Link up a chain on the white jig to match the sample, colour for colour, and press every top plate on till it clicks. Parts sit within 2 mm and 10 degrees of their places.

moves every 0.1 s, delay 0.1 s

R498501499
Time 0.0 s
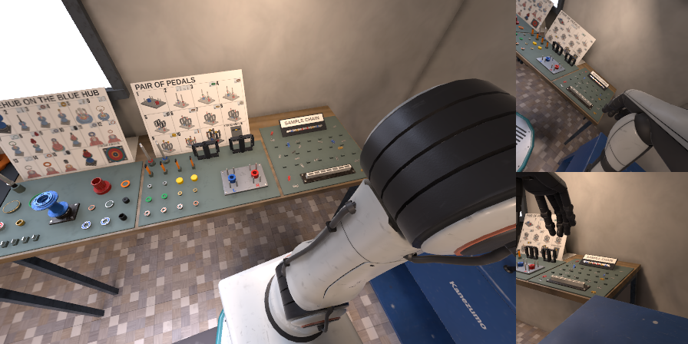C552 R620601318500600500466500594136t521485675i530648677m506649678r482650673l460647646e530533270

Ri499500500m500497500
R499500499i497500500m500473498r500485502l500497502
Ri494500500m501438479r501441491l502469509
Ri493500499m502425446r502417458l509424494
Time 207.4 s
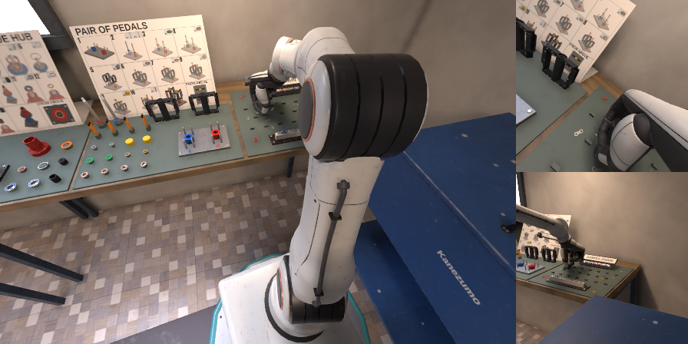C551 R501627423494600501464497593000t524557654i527573656m509563594r486559584l471554577e520535292

R501503498r499500499
R501503498
R501503499
R501503499
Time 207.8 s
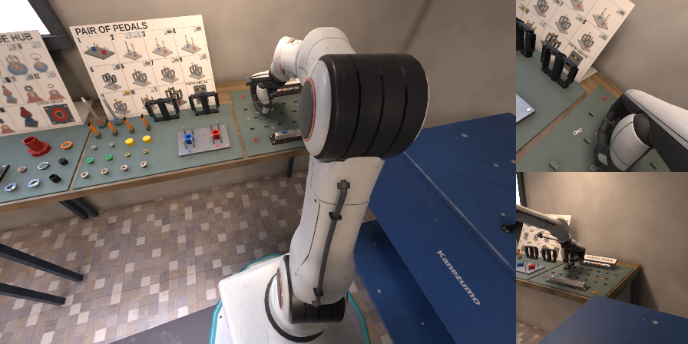C551 R501627423494600501464496593000t524557654i527573656m509563594r486559584l471554577e520535292

R501503498
R501503498
R501504499
R502504499
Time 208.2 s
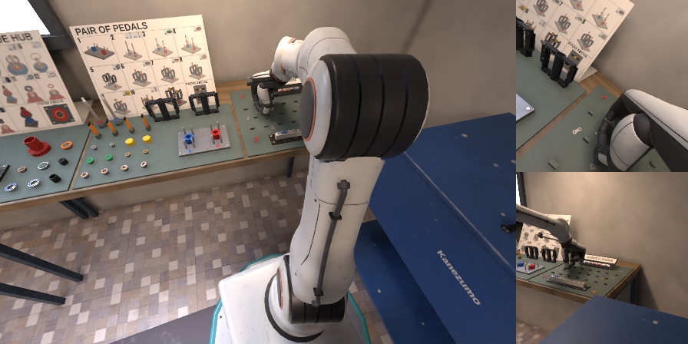C551 R502627423494600501464496593000t524557654i527573656m509563594r486559584l471554577e521535292

hold
R501504498
R502502498
R504499498
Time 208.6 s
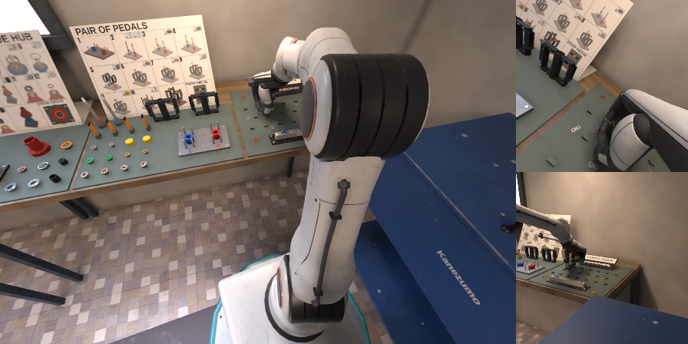C551 R503627423494600501464497593000t524557655i527573657m509563594r486559584l471554577e521535292

R503491499
R501484499
R499488499
R499496499
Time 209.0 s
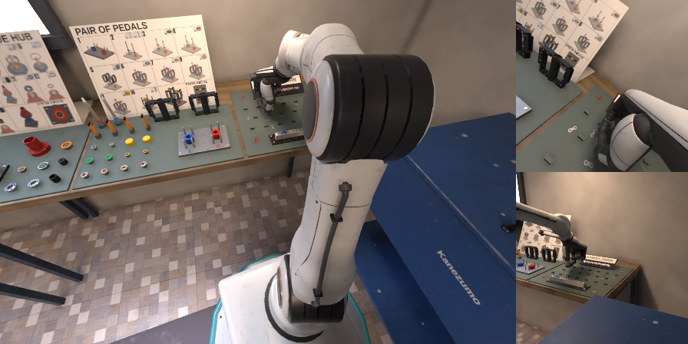C551 R504623423494600501464497593000t524557655i527573657m509563594r486559584l471554577e521534291

hold
hold
R498499497500506500500t500499500i499505500m499499512r500498510l499502507
R497498496500513500500t500493500i499510500
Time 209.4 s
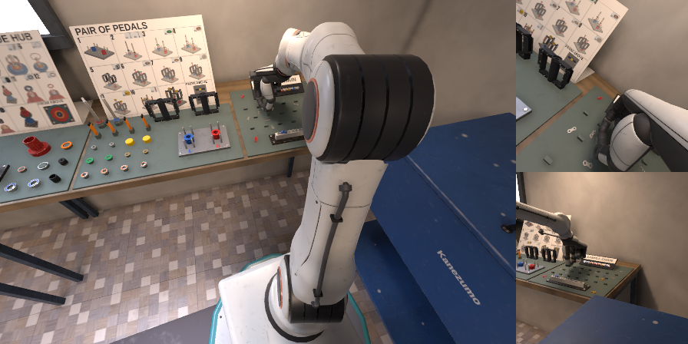C551 R504622423494600501468497595000t524556655i526575657m509562597r486558586l470555579e521534290

R497498496500517499500i499509500l500501505
R498500497500518499500l501500502
R498500498501518499500
R498500498500518499500
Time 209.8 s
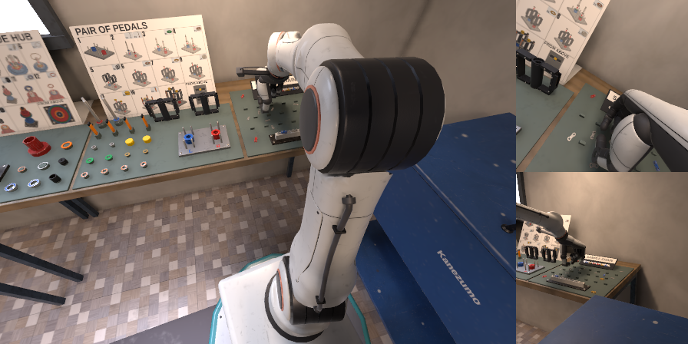C551 R504622422494600503493497600001t524550655i526583657m509562606r486557594l470556584e520533286

R497500497500518499500
R497500497500518499500
R497500497500518499500
R497500498500518499500
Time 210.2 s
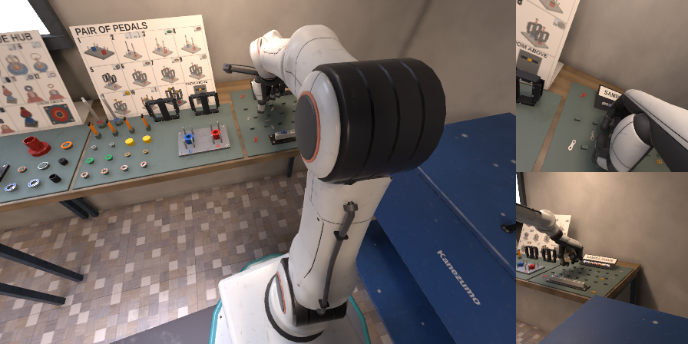C551 R503621421495600504521497598001t524550655i526583657m509562606r486557594l470556584e518533285

R497501498500518499500i500501500
R497501497500518499500
R497501497500518499500
R498501498499518499500
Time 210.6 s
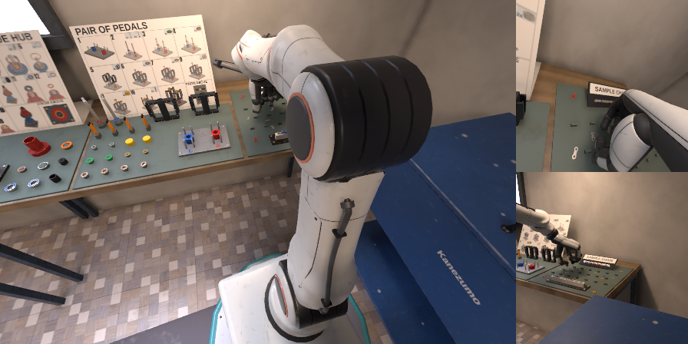C551 R503621421496600506546496589002t524549655i526584657m509562606r486557594l470556584e516533286

R498501498499518499500
R497501497500518499500
R497501497500519499500
R498502498499518499500
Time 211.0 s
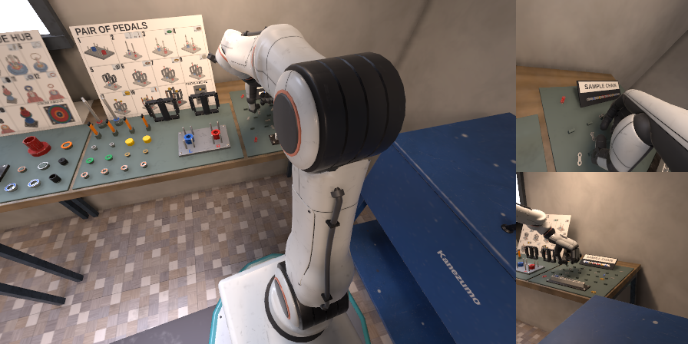C551 R502621420498600507569496572002t524549655i526584657m509562606r486557594l470556584e513535291

R497502498499518499500
R497501497499518499500
R497501497499518499500
R498502498499518500500
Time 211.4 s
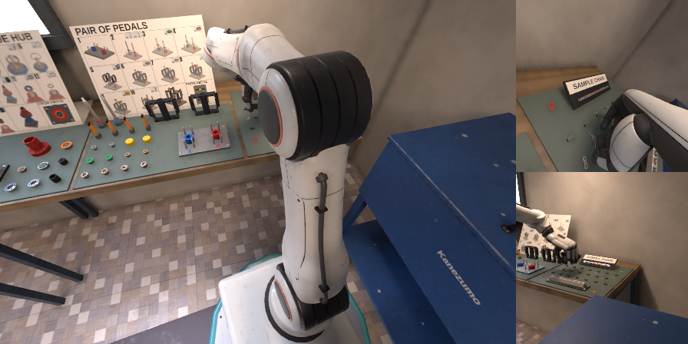C551 R502621420500600507586496551002t524549655i526584657m509562606r486557594l470556584e509537298

R498502498499518500500
R497501498499518500500
R497501498499518499500
R498502497499518499500
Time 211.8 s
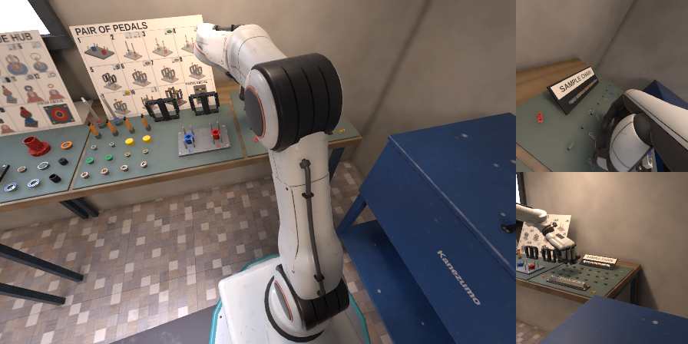C551 R501621419502600507597496526002t524549655i526584657m509562606r486557594l470556584e505541306

R497502496499517500500
R497501496499514500500
R497501497499509500500
hold
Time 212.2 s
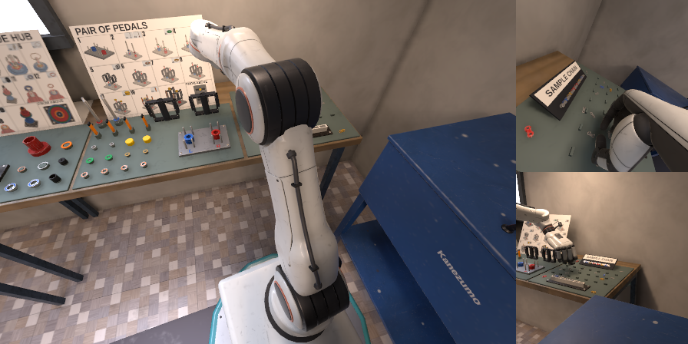C551 R500621418503600506600496505002t524549655i526584657m509562606r486557594l470556584e502545311

hold
hold
R501506502
R502512505
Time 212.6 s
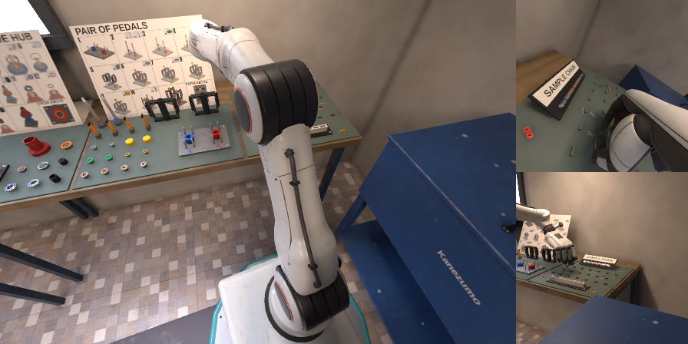C551 R500622419503600505600496505002t524549655i526584657m509562606r486557594l470556584e502546312

R502516504
R501515502
R500512500
R499508500
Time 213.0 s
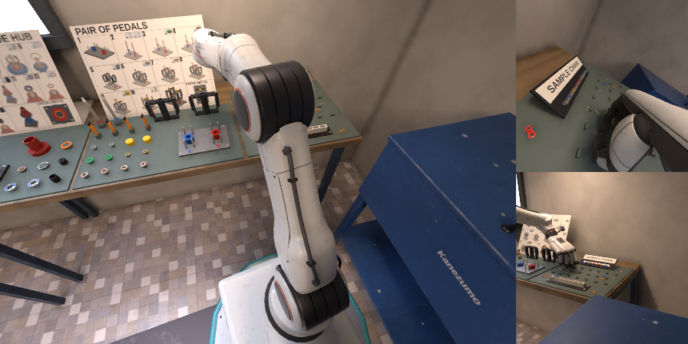C551 R501629420503600505600496505002t524549655i526584657m509562606r486557594l470556584e501547314

hold
hold
R499500499t500503500i500497500
R499498498t500505500i500495500
R499497498i500495500
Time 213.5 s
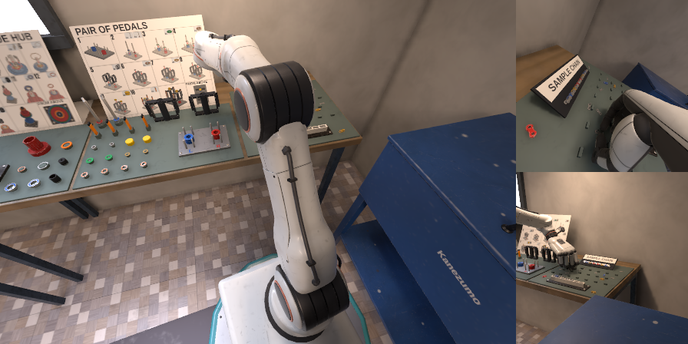C551 R501629420503600505600496505000t524552654i526582657m509562605r486557594l470556584e501547314

Rt500504500i500495500
Rt500503500i500495500
Rt500503500i501494499
Rt500503500i501496499
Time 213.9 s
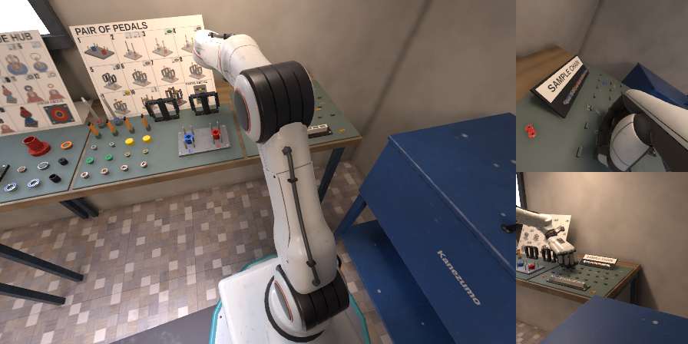C551 R501628420503600505600496505000t524556655i526576657m509561605r486557594l470556584e501547314

Rt500500499i500498499
Rt500502498i500497498m500500497r500501497l500500498
Rt501502498m500500495r500500496l501500496
Rl501500498
Rl501500499
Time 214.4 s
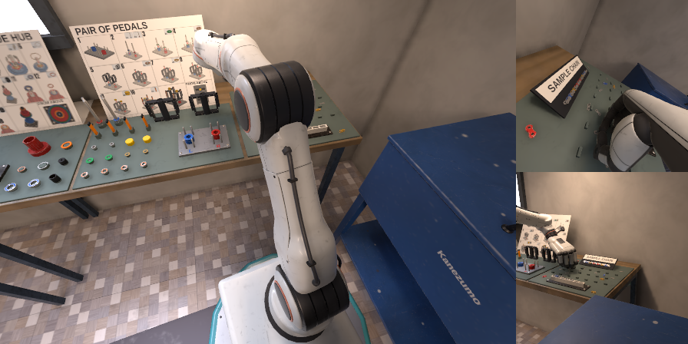C551 R501628420503600505600496505000t524557654i526575656m509562601r486557591l470556581e501547314

Rl501500499
hold
hold
hold
hold
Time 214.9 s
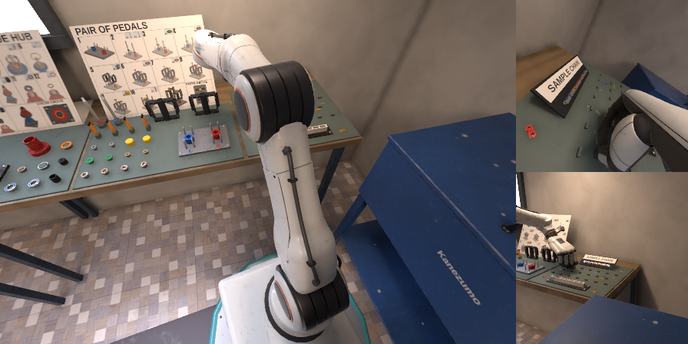C551 R501628420503600505600496505000t524556654i526575656m509561600r486557590l470556580e501547314

hold
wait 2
R500499499
R500497499
R499493499
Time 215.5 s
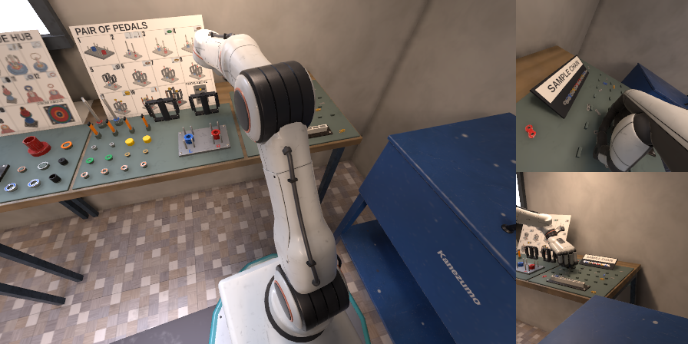C551 R501627420503600505600496505000t525556654i526575656m509561600r486557590l470556580e502547314

R499490499
R499489500
R500491499
R500492499
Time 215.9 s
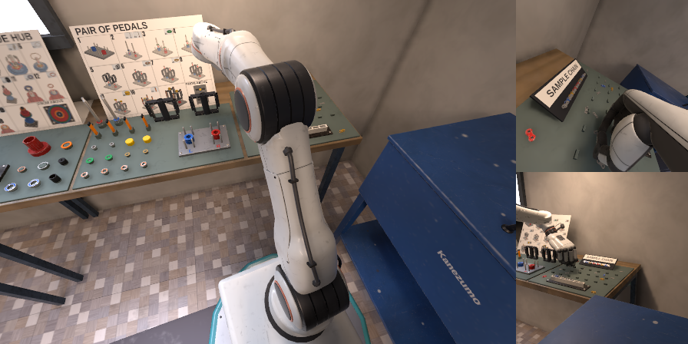C551 R501623420503600505600496505000t525556654i526575656m509561600r486557590l470556580e502547313

R499493499
hold
R499500499
hold
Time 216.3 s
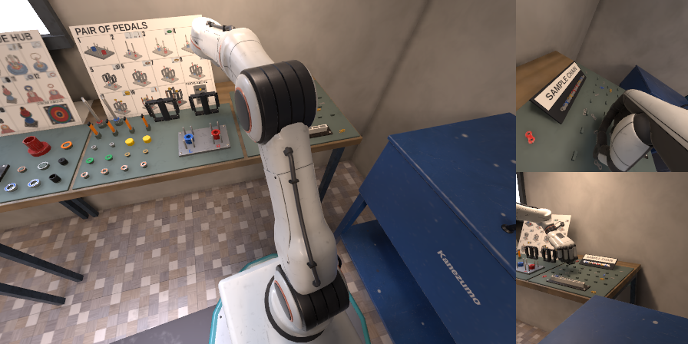C551 R501621420503600505600496505000t525556654i526575656m509561600r486557590l470556580e502546313

hold
R504494497500494500500
R509488494500488500500
R514486492501484500500
R516492491500482500500
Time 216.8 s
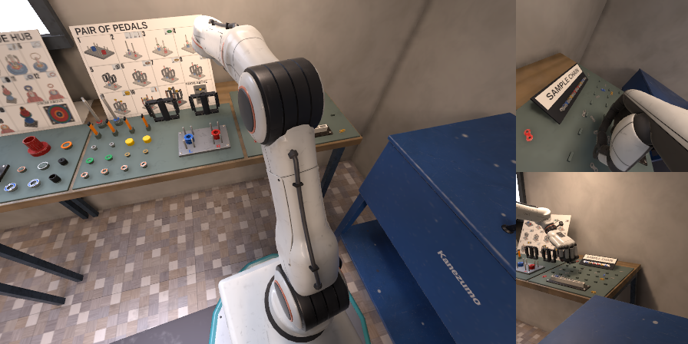C551 R504618419503600505598496517000t525556654i526575656m509561600r486557590l470556580e506541306

R518496490500482500500
R519498489501482500500
R519499489501482500500
R519500489501482500500
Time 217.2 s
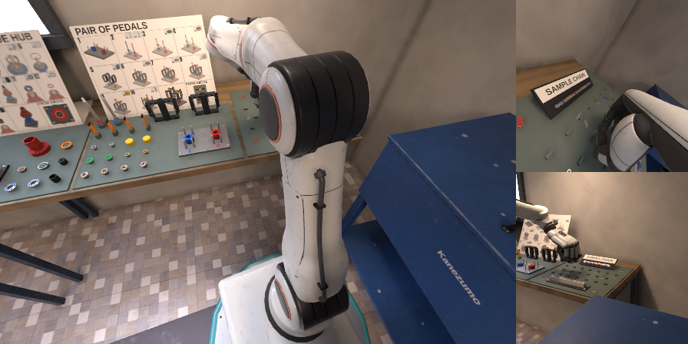C551 R512616415501600506590497544000t525556654i526575656m509561600r486557590l470556580e513535292

R518500489501482500500
R518499489501483500500
R519499489501483499500
R519500490500482500500
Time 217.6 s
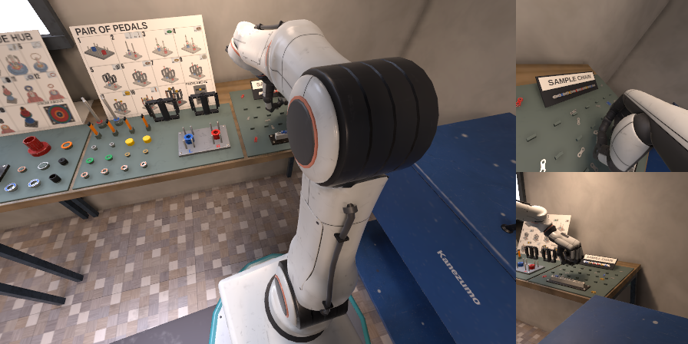C551 R520616411499600506575497566000t525556654i526575656m509561600r486557590l470556580e519532280

R519500490500482500500
R519500490500482500500
R519500489501482500500
R518500490501482500500
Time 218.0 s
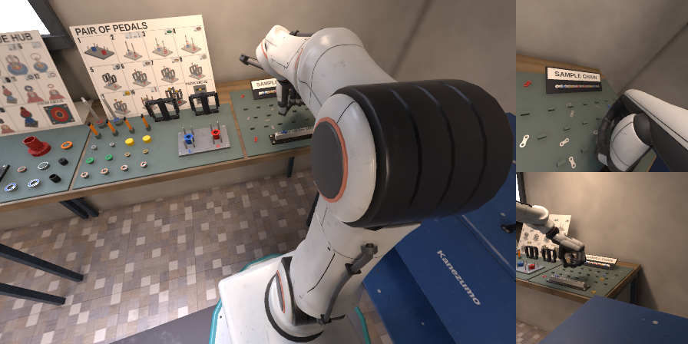C551 R528616407498600505553497584000t525556654i526575656m509561600r486557590l470556580e521531270

R518500490501482500500
R519500490500483500500
R518500490500483500500
R517501491500483500500
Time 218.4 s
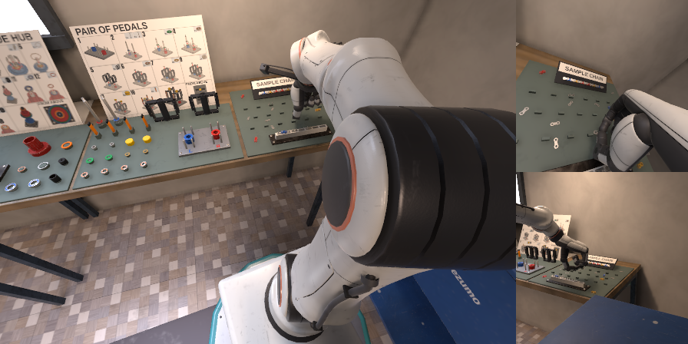C551 R537616403497600504529497596000t525556654i526575656m509561600r486557590l470556580e521531265

R516501491500484501500
R516500491500484501500
R517500491500483500500
R517501491500482500500
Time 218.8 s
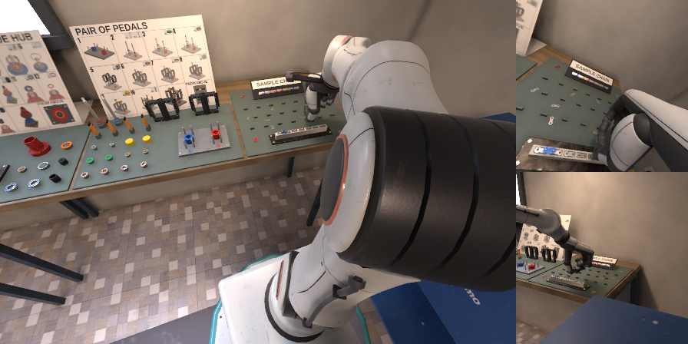C551 R545616399495600503504497600000t525556654i526575656m509561600r486557590l470556580e520531265

R517501491500483500500
R515500492500486500500
R510500495500491501500
hold
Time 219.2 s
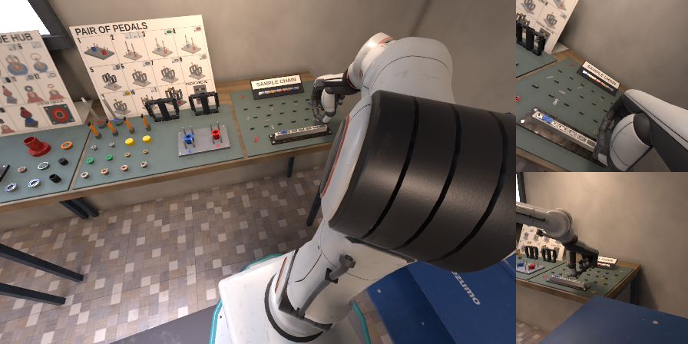C551 R552616396495600503481496598000t525556654i526575656m509561600r486557590l470556580e522531269

hold
hold
hold
hold
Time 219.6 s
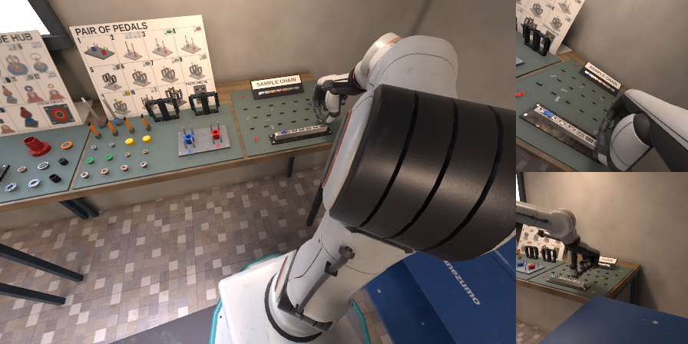C551 R552616396494600502480496598000t525556654i526575656m509561600r486557590l470556580e522531269

hold
R498502499
hold
hold
hold
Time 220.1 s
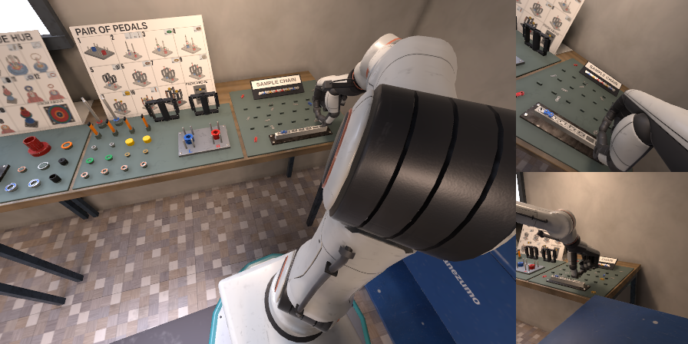C551 R552616396494600502480496598000t525556654i526575656m509561600r486557590l470556580e522531269

R497505496501501496500
R495509493501501492500
R495511493501501492500
R497510496501501494500
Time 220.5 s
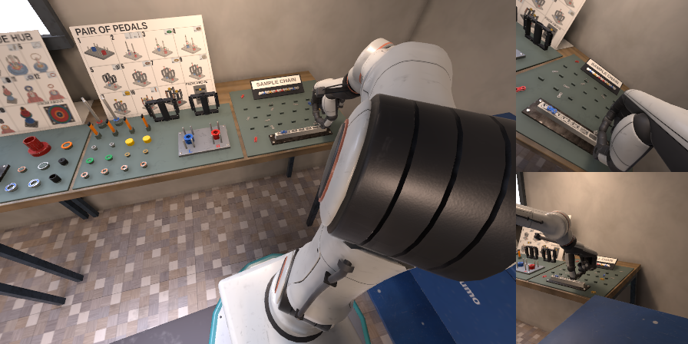C551 R552619394502600504481497598000t525556654i526575656m509561600r486557590l470556580e520531265

R497508498
R498506499
hold
hold
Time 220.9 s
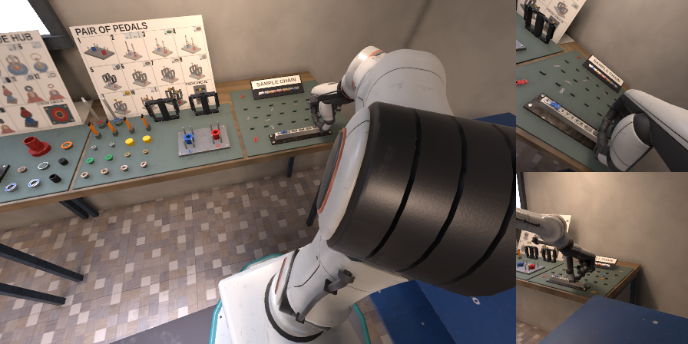C551 R551621394504600504481497598000t525556654i527575656m509561600r486557590l470556580e520531265

R498502498500498499500
R497501497501496498500
R497501497501494497500
R498501497501493498500
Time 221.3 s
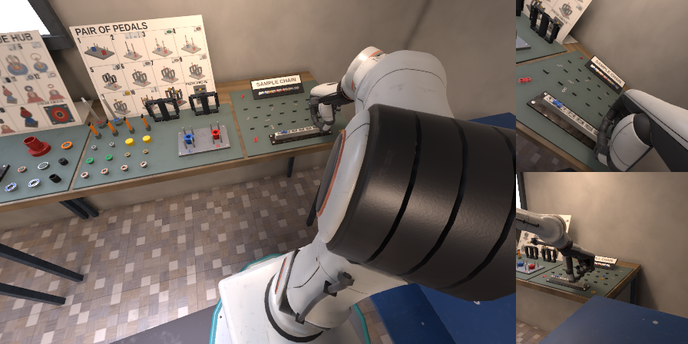C551 R551621393507600506476496597000t525556654i527575656m509561600r486557590l470556580e520531264

R498501498500496499500
R498501499500500500500
R497501500499505500500
R497501501499507500500
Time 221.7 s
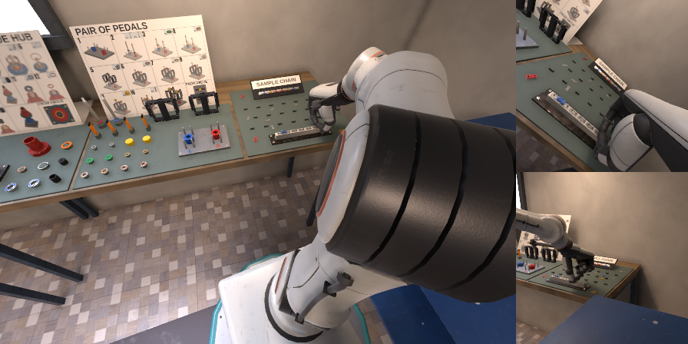C551 R551621393508600505475497597000t525556654i527575656m509561600r486557590l470556580e520531264

R496501501500503501500
R496501500500498502500
R497501500499495503500
R498501500499495503500
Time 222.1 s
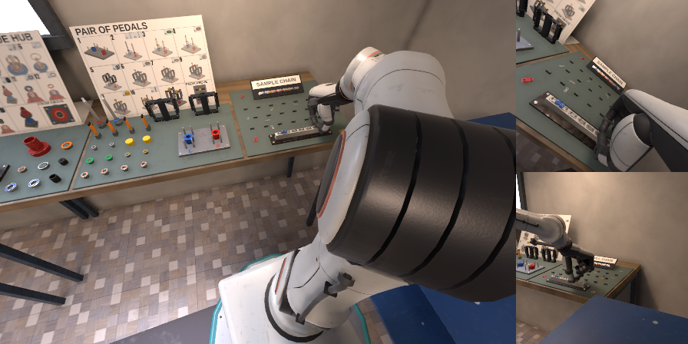C551 R550621393505600505475497597000t524556654i526575656m509561600r486557590l470556580e520531265

R499501499499500503500
R500501497499506503500l500499499
R500501497500508502500
R499501498500508502500
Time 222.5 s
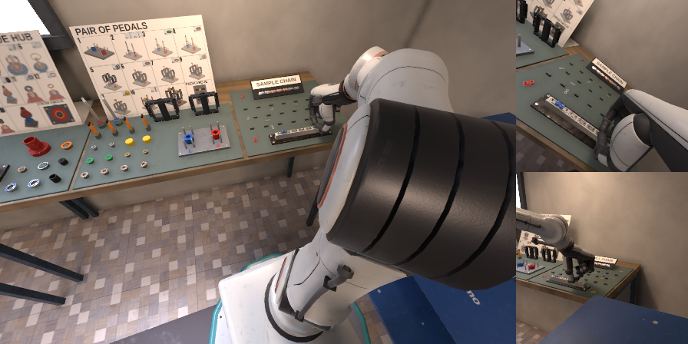C551 R550622392501600504480496598000t524556654i526575656m509561600r486557590l470555580e520531265

R499502500499502504500
R499502501498495505500l501499499
R500501501499495504500
hold
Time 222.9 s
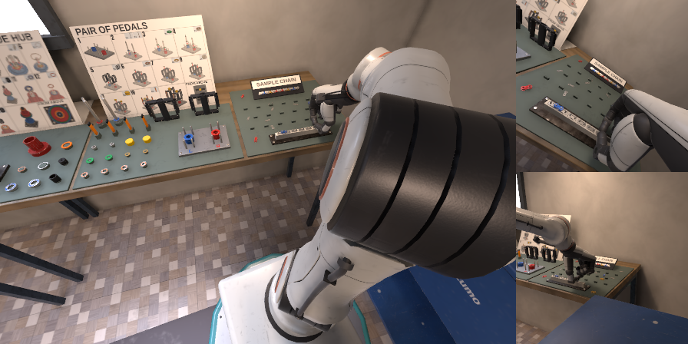C551 R550622393494600502478497598000t525556654i527575656m509561600r486557590l470554579e521531268

Rl500500499
R499501500
hold
Rt500501500i500499500
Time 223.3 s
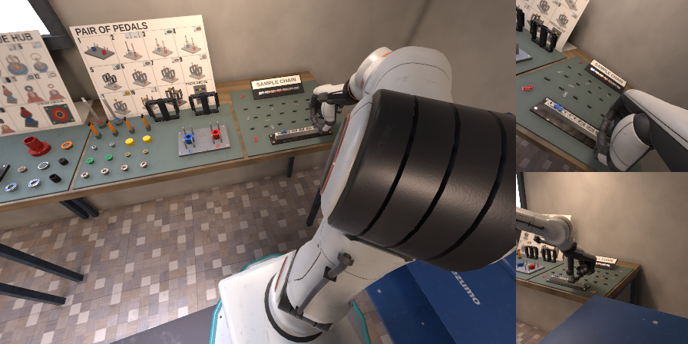C551 R550622393494600502478497598000t525556654i527575656m509561600r486557590l469554579e521531268

Rt500499500i500501500l501500500
Rt500498500i500502500
Rt500497500i500503500
Rt500495500i500506500m500500501r500500501l500500502
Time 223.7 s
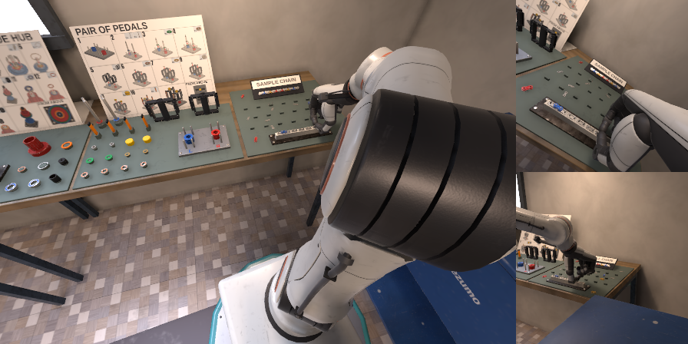C551 R550622393494600502478497598000t525554654i527576656m509561600r486557590l470554579e521531268

Ri499507500m500500503r500500502l500501504
Rr500500503l500501504
Rt500499501i499503501m500500503l501500502
Rr500500502l501501502
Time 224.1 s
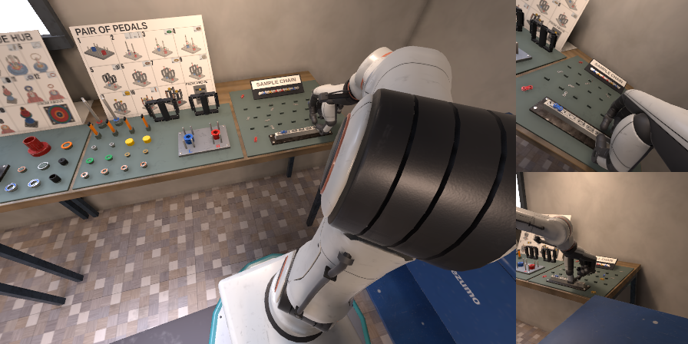C551 R550622393494600502478497598001t525550655i526584657m509561604r486557593l470555584e521531268

Rm500501502
hold
R499499499l500500501
R500494500
R501489501
R505487503
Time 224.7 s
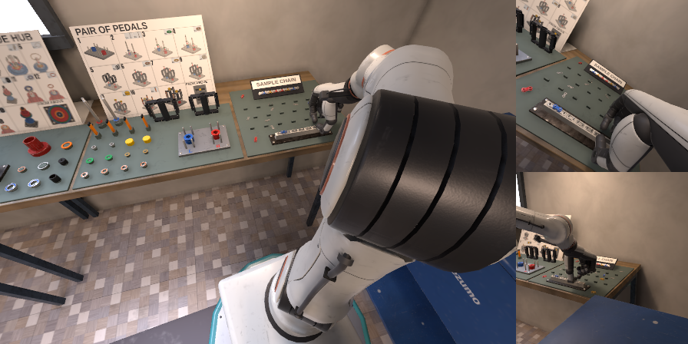C551 R551619393494600502478496598001t525550655i526584657m509562605r486557594l470555585e521531268

R507488504
R505493503
hold
hold
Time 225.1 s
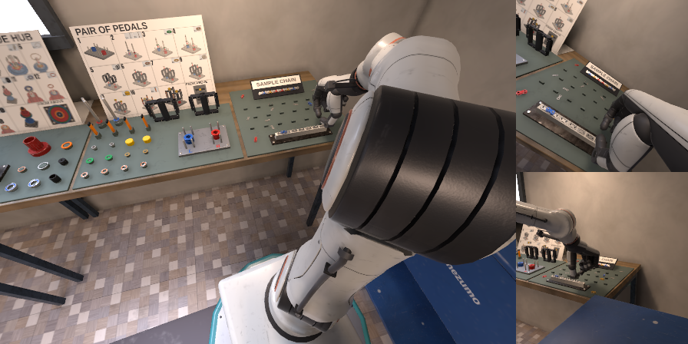C551 R553616394494600502478497598001t525550655i526584657m509562605r486557594l470555585e522531269

hold
R492501507500506499500t499494500i499505500
R484501513500513499500t500493500i499506500
R479501516500517500500t500494500
R480500516500519500500
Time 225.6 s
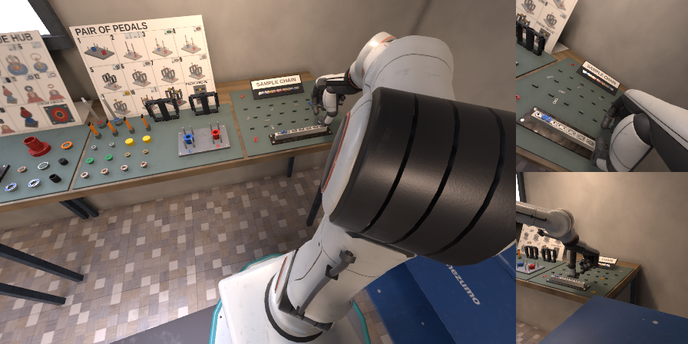C551 R549616398495600502491497600010t524544655i525589657m509562605r486557594l470555585e521531268

R481501515501519499500
R481501514501517499500
R480501514501517500500
R481501515501517499500
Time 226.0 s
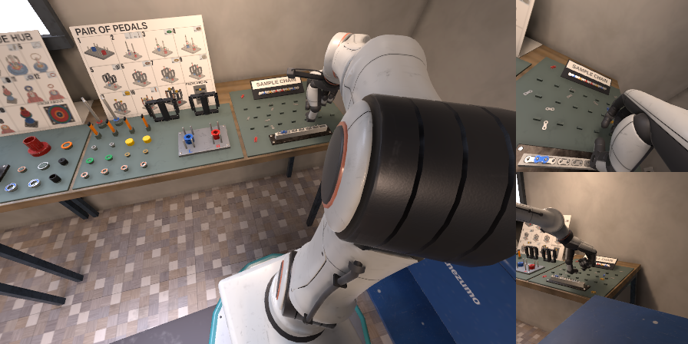C551 R542616405495600504518497598011t525543655i525590657m509562605r486557594l470555585e521531268

R481500515500517499500
R480500515500518499500
R479501516500519499500
R479501517501519499500
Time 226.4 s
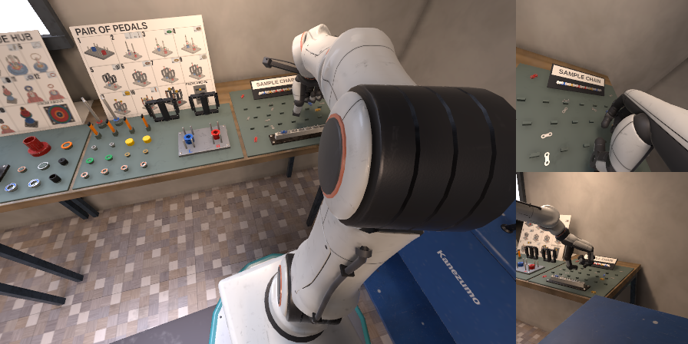C551 R534616412497600505544497590012t525543655i525590657m509562605r486557594l470555585e521531275

R480501516501519500500
R480501515500519500500
R480501516500518500500
R480502516500518499500
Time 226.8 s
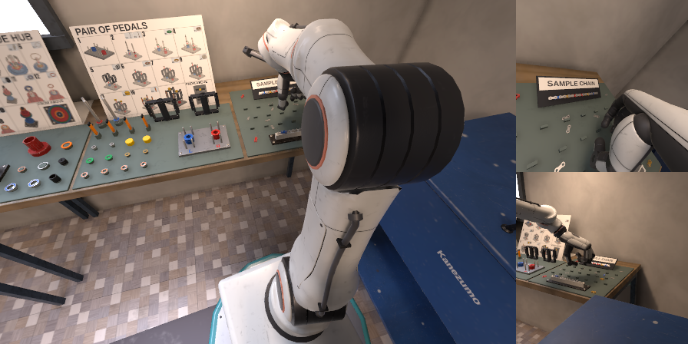C551 R526616419498600506568496574012t525543655i525590657m509562605r486557594l470555585e518533287

R480502516500519500500
R480502515499518500500
R481504515499518500500
R481507515500519500500
